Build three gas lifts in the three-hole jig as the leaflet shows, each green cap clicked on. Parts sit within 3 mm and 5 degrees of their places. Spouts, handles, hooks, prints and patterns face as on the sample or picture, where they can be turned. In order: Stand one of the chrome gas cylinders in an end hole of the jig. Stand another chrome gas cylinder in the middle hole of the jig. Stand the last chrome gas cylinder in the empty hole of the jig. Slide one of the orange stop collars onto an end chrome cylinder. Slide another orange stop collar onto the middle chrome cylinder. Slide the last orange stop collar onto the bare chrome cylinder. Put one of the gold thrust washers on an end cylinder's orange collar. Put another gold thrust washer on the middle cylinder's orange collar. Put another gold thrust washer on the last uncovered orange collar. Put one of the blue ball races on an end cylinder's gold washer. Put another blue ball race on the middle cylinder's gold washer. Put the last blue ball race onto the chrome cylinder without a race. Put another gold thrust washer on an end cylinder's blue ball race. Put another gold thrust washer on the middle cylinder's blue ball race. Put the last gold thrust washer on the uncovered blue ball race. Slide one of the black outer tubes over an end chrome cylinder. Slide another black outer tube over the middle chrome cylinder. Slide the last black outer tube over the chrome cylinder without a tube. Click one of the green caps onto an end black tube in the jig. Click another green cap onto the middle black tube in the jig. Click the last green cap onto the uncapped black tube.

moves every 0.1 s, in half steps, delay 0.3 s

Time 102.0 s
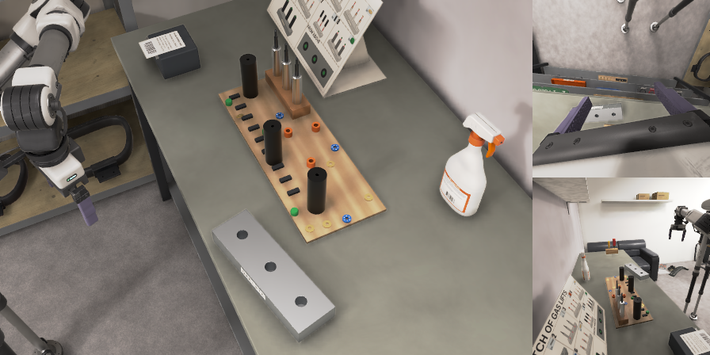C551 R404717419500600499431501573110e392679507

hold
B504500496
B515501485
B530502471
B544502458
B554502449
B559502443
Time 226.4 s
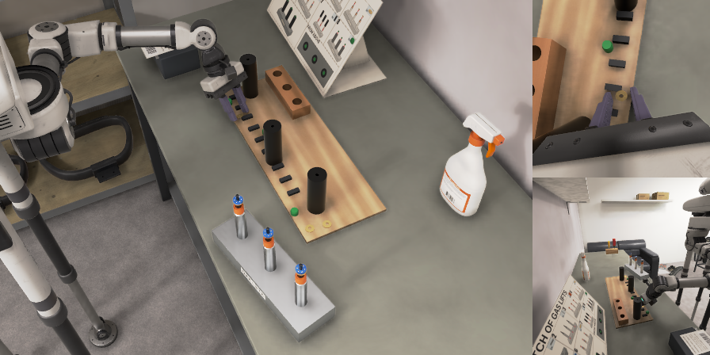C551 R470795546533589467429500429032e362733548

hold
hold
hold
R500500500500500500483
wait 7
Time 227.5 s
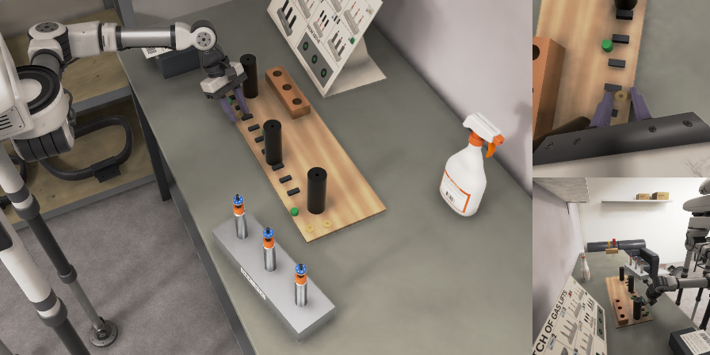C551 R470795546533589467429500429032e362733548

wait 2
R500492498500500500495
R501478494
R501466487
R501464477
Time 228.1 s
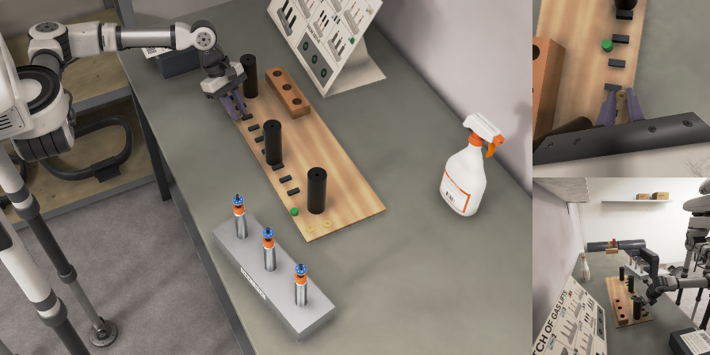C551 R470795546533589467429500429019e362732548

R504460460500496502500
R506456441500494502500
R508452425503490503500
R510452414505484505500
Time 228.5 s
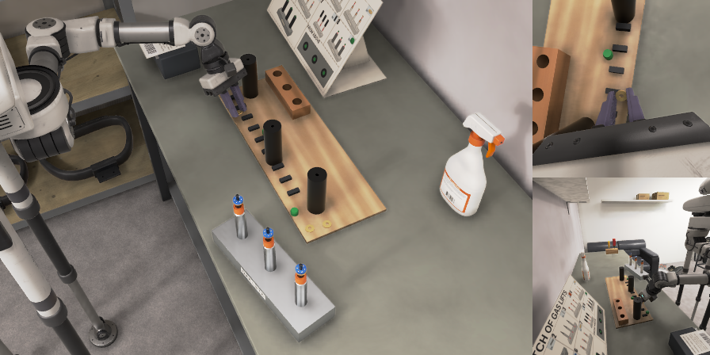C551 R470788542533589468430500429019e361728549

R511454408506480507500
R512456403506478509500
R514458403506476509500
R516462402506476509500
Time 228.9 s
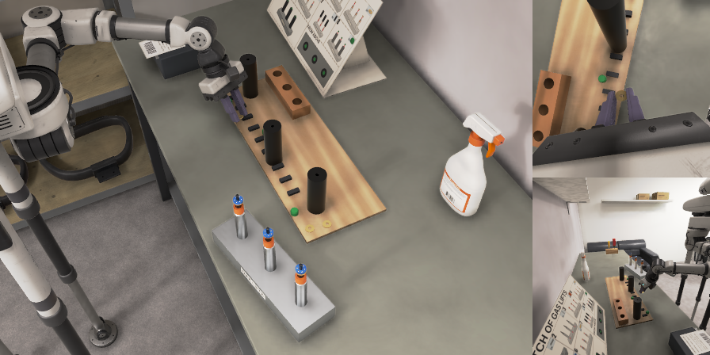C551 R472778525533591474437500422019e363719550

R516464402504476509500e577452504
R518464402504476509500e590456499
R520464404504476509500
R520466404505476511500
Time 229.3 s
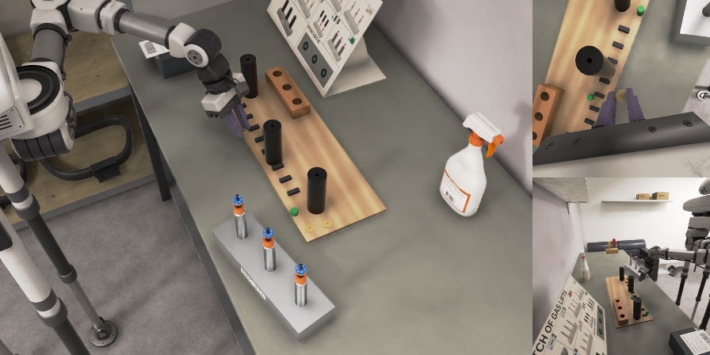C551 R475769504530594483451500413019e377707551

R520466404505476511500
R521468401502476510500
R524466403502474510500
R526466402502474510500
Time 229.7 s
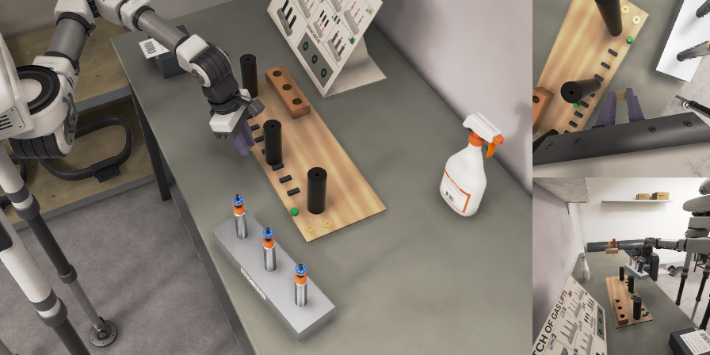C551 R479763486526596490465500406019e394699550

R526466402502476510500
R528466402500476510500
R530466401500476510500e600494425
R532468401500476510500e599512421
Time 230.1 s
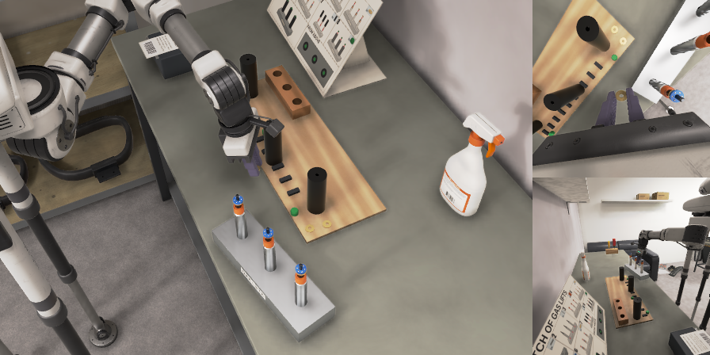C551 R485754462519598497485500401019e425686536

R532472401500476510500e588504415
R532472403500476510500
R534472403498476511500
R536474400498476511500
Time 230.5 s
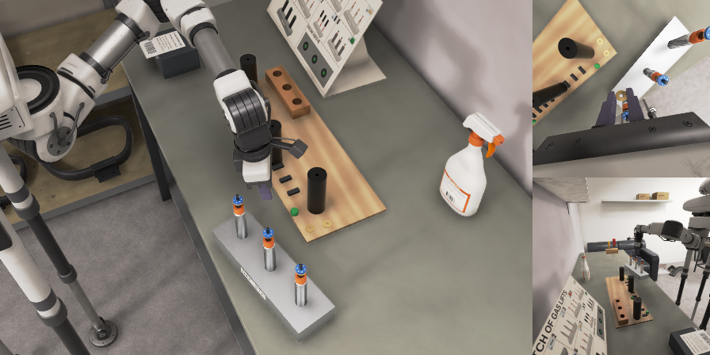C551 R491747440511599500503500400019e445686519

R538480402498480509500
R539488406499486506500
R530500424498490502500
R520516453
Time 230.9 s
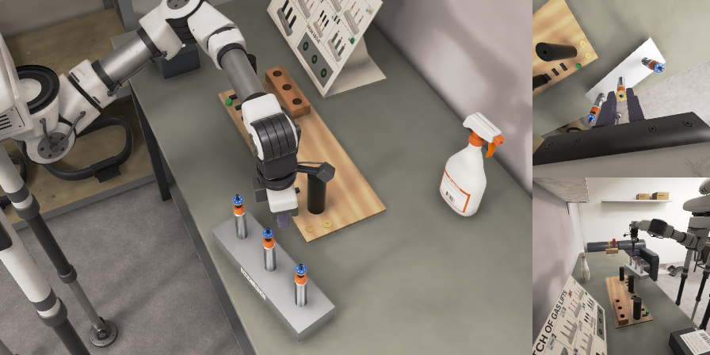C551 R498742419502600501520500402019e458683498

R510520479
R503512493
hold
R500500500
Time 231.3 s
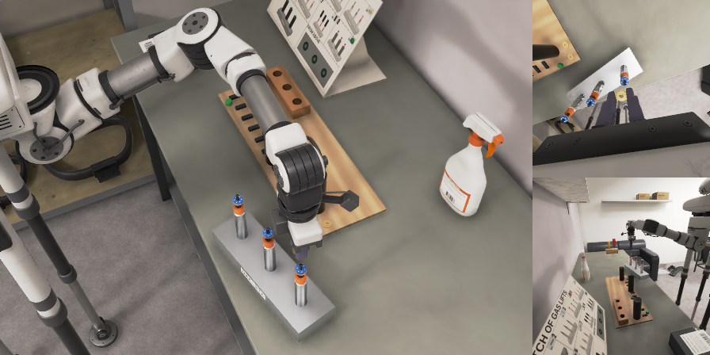C551 R504742406500600500526500404019e463685487

hold
hold
hold
hold
R500514500
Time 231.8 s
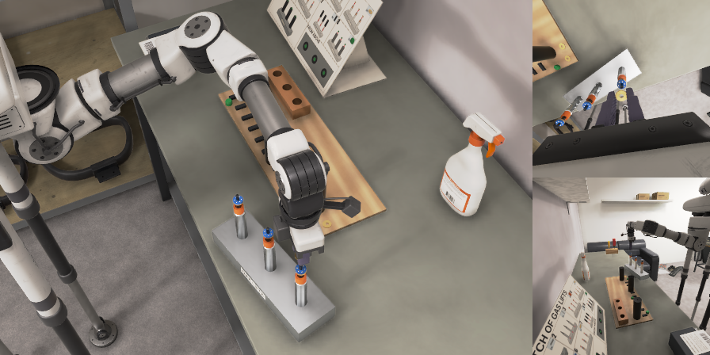C551 R504744405500600500526500403019e463686486

R502528500
R502536500
R500536500
R500532500
R500526500
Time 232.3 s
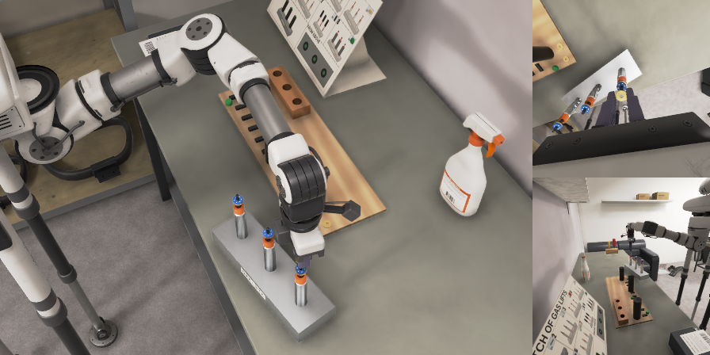C551 R504748405500600500526500403019e464688486

R500520500
R500514500
hold
hold
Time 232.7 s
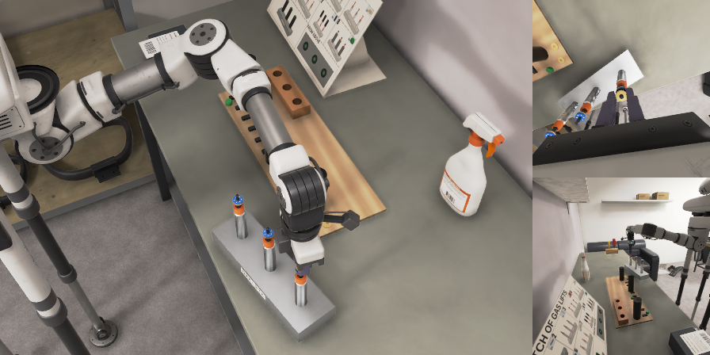C551 R504754405500600500526500403019e465690486

R500504500500500502513
hold
hold
hold
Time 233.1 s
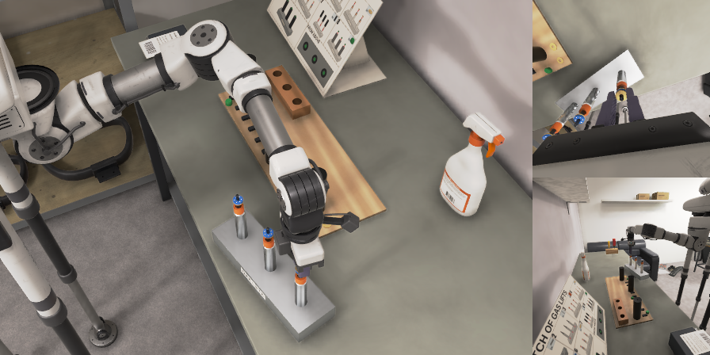C551 R504755405500600500526500403019e465691486

R500502500
hold
R500496500
R500482500
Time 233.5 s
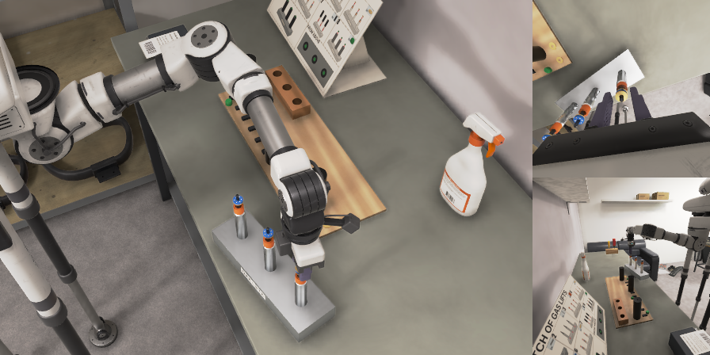C551 R504755405499600500526500403032e465691486

R501466504
R504454518500498500500
R506454538500494500500
R509480559500484500500
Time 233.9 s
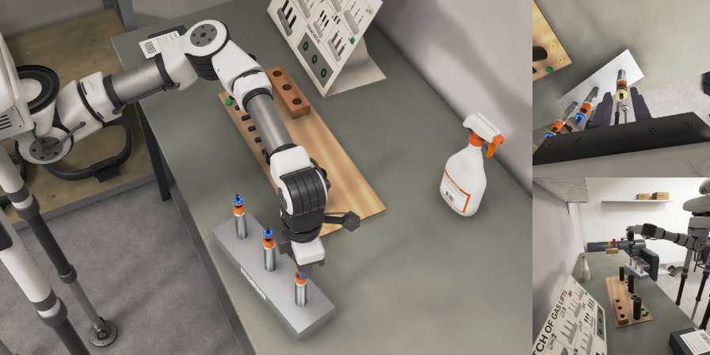C551 R504753405500600500526500403032e465690486

R511516579500476500500
R511542588500474500500
R510556586500474500500
R510564582500474500500e480532558
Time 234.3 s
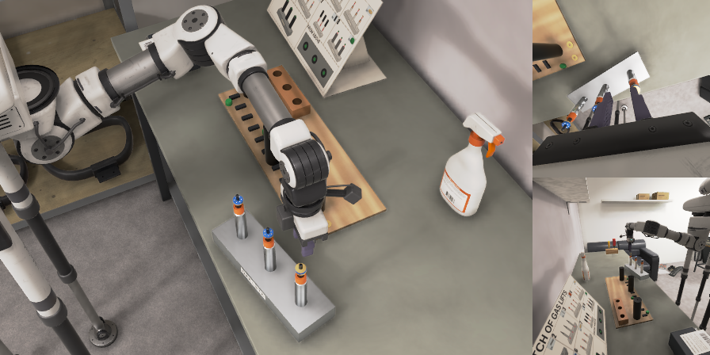C551 R506747414500600500534500406032e462686492

R511568579500474500500
R511572577500476500500
R510574574500476500500
R509580568500478500500
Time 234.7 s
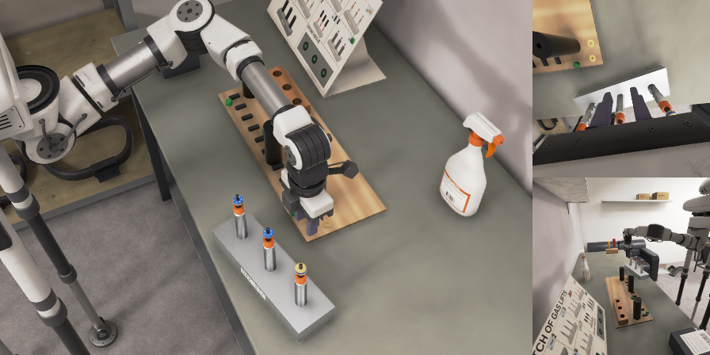C551 R508759433500600500552500414032e457690505

R507582562500482500500
R507586552502488500500
R504584538502494500500
R503568522
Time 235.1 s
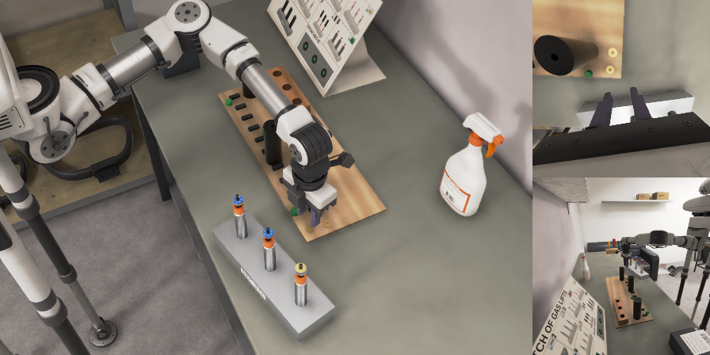C551 R510778450500600499566500425032e452700516

R500546510
R500522502
hold
hold
